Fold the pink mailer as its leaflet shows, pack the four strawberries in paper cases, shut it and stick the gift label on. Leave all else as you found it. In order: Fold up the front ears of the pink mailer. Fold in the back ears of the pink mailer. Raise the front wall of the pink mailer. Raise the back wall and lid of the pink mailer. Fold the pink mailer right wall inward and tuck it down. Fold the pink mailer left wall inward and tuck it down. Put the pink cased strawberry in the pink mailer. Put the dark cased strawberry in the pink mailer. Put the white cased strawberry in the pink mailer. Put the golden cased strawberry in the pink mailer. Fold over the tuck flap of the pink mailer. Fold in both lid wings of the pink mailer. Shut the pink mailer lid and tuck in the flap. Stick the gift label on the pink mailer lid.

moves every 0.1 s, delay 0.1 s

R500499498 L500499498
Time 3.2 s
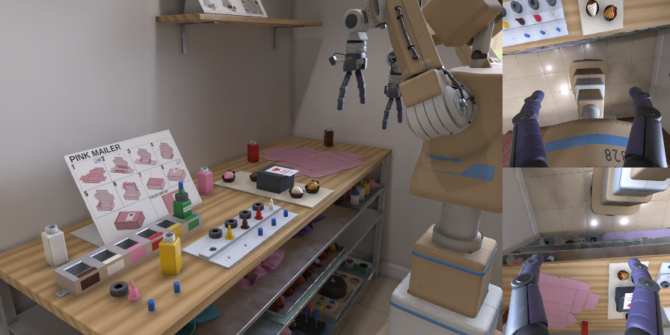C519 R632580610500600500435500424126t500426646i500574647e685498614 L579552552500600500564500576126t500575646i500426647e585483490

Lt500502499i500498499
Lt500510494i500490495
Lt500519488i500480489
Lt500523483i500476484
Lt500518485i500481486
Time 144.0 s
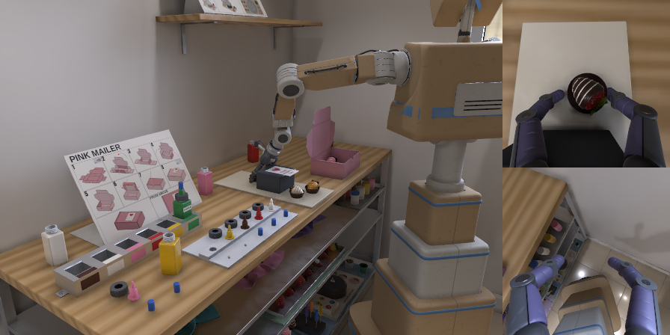C519 R704612692496587550598514484067t500458646i500541647e747519672 L504644640456586528553500585058t500534646i500459647e534539585

Lt500495500
Lt500495500
Lt500494500
Lt500494500
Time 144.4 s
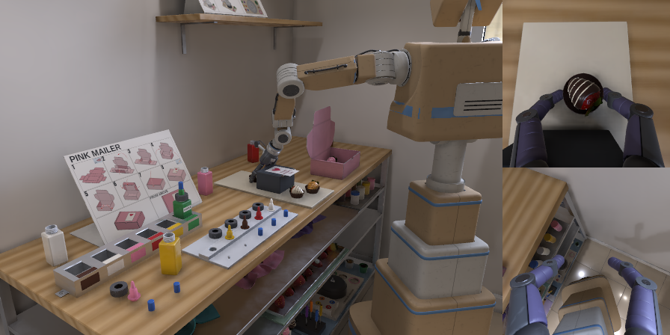C519 R704612692496587550598514484067t500458646i500541647e747519672 L504644640456586528553500585052t500528646i500459647e534539585

Lt500494500
Lt500494500
L501499499t500497499i500505500
Lt500496498i500509499
hold
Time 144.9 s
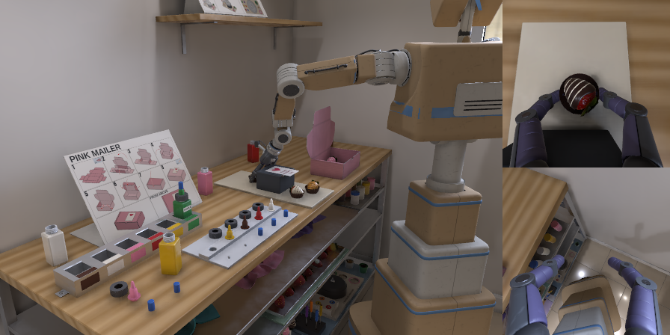C519 R704612692496587550598514484067t500458646i500541647e747519672 L504644640457586528553499585047t500523647i500459647e534539585

Lt500496499
hold
hold
L502486499i500508500
L503471498
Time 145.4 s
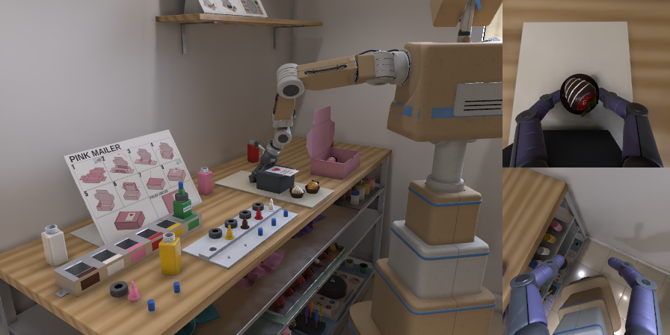C519 R704612692496587550598514484067t500458646i500541647e747520672 L505644640457586528553500585045t500522646i500460646e534538584

L506457497
L510451495499500499500
L519452496497502496500
L528456498495503493500
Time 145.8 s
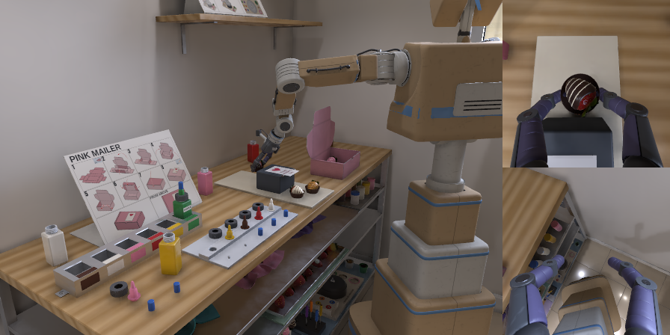C519 R704612692496587550598514484067t500458646i500541647e747519672 L508627639458586528553499585044t500522646i500461647e533532573

L539465501492504490500
L547473502490505488500
L553481502492506490500
L557487502494507493500
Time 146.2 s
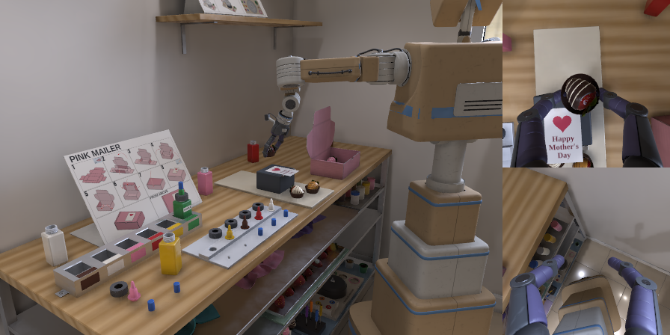C519 R704612692496587550598514484067t500458646i500541647e747520672 L525614639472594521559499581044t500522646i500462647e533530576

L558494502497507496500
L560497502498507498500
L560499503499507499500e505496544
L561500506500508500500e510489555
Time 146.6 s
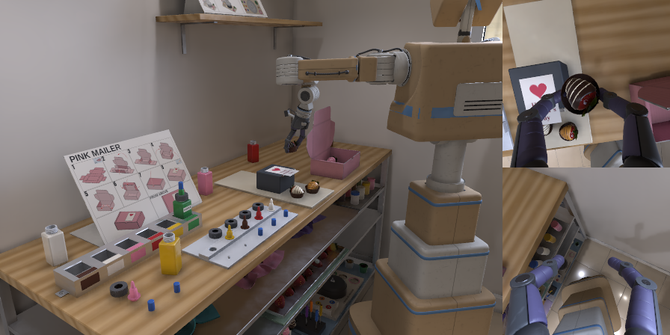C519 R704612692496587550598514484067t500458646i500541647e747519672 L548612640478596520567499574044t500522646i500462647e534530589

Re499500500 L557501514501508501500e518484565
L553504521502508501500e528483571
L545507530504507503500e536487568
L539509538507507505500e543492564
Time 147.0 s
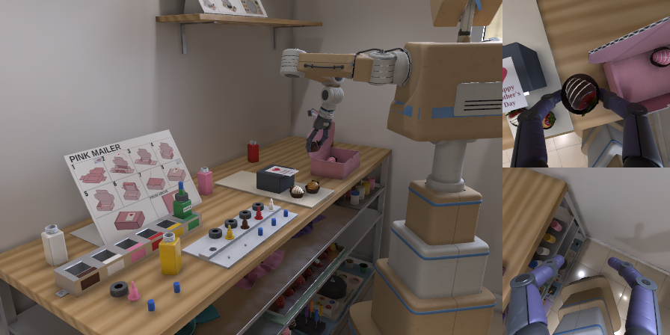C519 R704612692496587550598514484067t500458646i500541647e747519672 L570614648479595525575499566044t500522646i500462647e545523618

L534512543508507505500e543500553
L530512546508507505500e541505543
L528512547508507506500e537512533
L526511543508507505500e532516525
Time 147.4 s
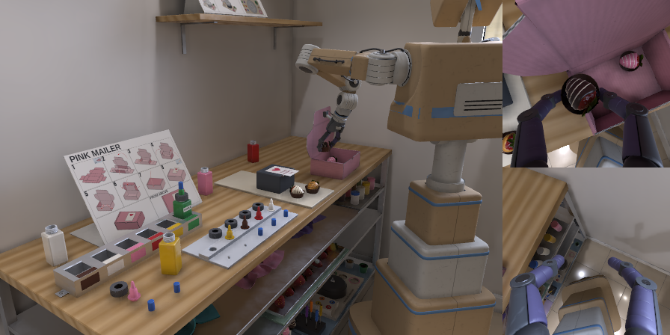C519 R704612692496587550598514484067t500458646i500541647e746519672 L583619667474589536581500559044t500522646i500462647e562525637

L517507528506505503500
L506502509
hold
hold
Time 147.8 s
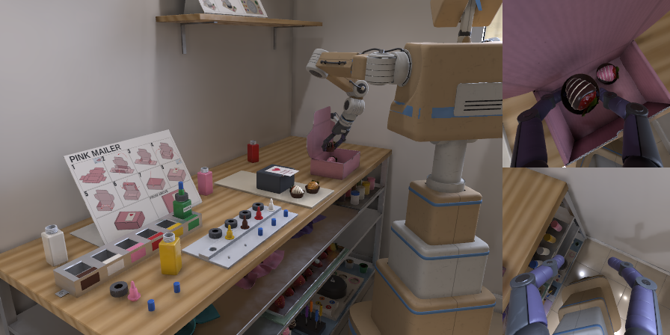C519 R704612692496587550598514484067t500458646i500541647e746519672 L589622677472586543584499554044t500522646i500462647e567528640

L497513501
L495527503500499500500
L493534504500498500500
L495531504
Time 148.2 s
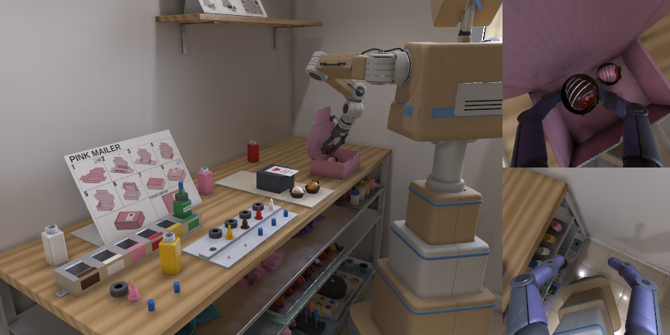C519 R704612692496587550598514484067t500458646i500541647e747519672 L587629678472586543583499555044t500522646i500462647e567534640

L497526503e498524495
L498522502e498521495
L498519501e500517496
L499515500
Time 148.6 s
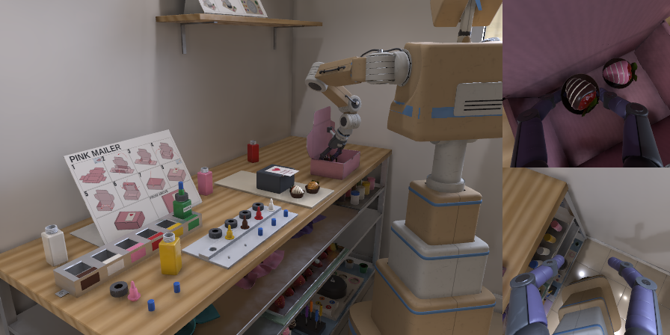C519 R704612692496587550598514484067t500458646i500541647e746519672 L585641680472586543583499556044t500522646i500462647e567543638

L501512499
L501509499
L501505499
hold
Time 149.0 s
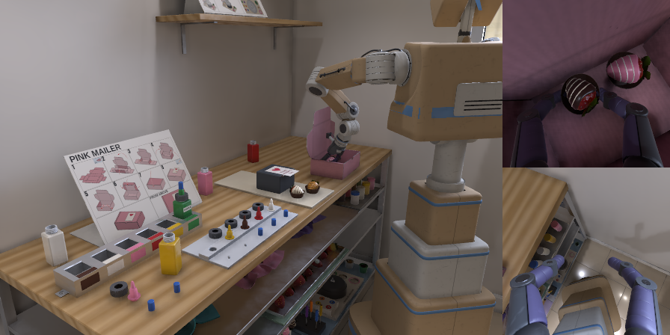C519 R704612692496587550598514484067t500458646i500541647e746519672 L585646680472586543583499556044t500522646i500462646e567546638

hold
Lt500497499i500505500
Lt500499500i500502500
Lt500501500i500499500
Lt500503500i500497500
Lt500506500i500495500
Lt500521499i500488500
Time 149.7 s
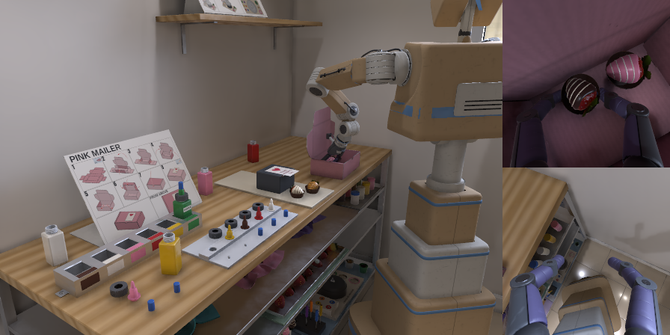C519 R704612692496587550598514484067t500458646i500541647e746519672 L585646681472586543583499555048t500525646i500461646e567546638

Lt500522499i500487500
Lt500517499i500486500
Lt500502500i500489500
Lt500496501i500491500
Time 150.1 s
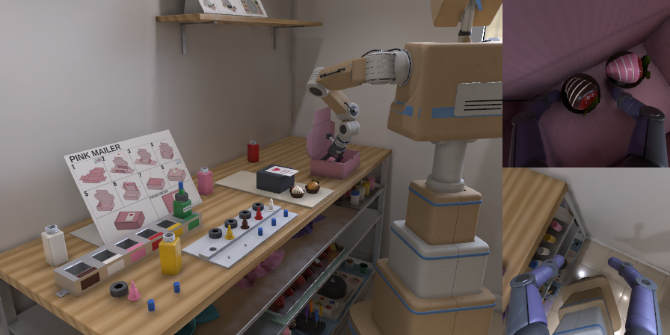C519 R704612692496587550598514484067t500458646i500541647e746519672 L586646680472586543583499555079t500546645i500450646e568546638

L500498498
L500491498
L500482498t500499500i500498500
L502471496i500507501
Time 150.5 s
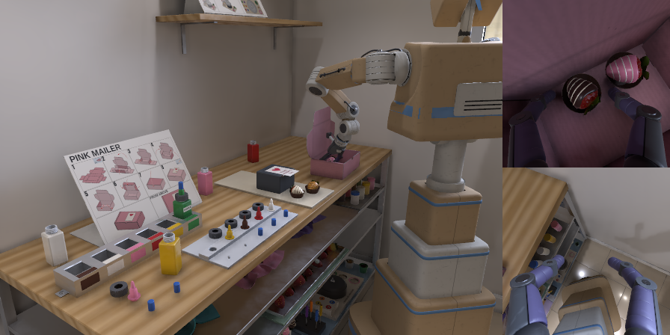C519 R704612692496587550598514484067t500458646i500541647e746519672 L585643680472586543583499555080t500541646i500444646e566544638

L504462494i500512501
L508454491i500514500
L511451490499499500500
L515459491498496495500e505468505
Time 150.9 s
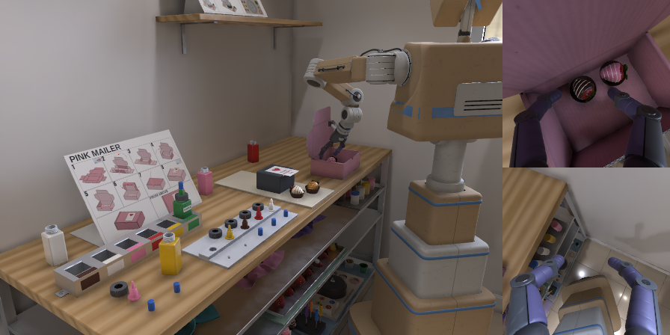C519 R704612692496587550598514484067t500458646i500541647e746519672 L588626677473586543583498555067t500541646i500457647e565534639

L517471492497493490500e501470502
L519479493495491486500
L521481494495490485500
L523482493495490484500
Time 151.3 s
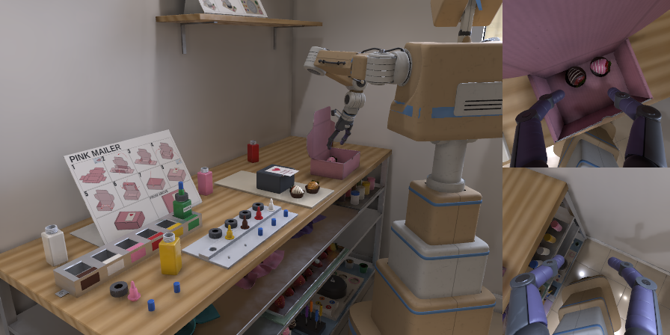C519 R704612692496587550598514484067t500458646i500541647e746519672 L596617674484592536575488565065t500541646i500459646e564524638

L523482493495491484500
L523483493495491484500
L521484494496491485500
L513489496498494491500
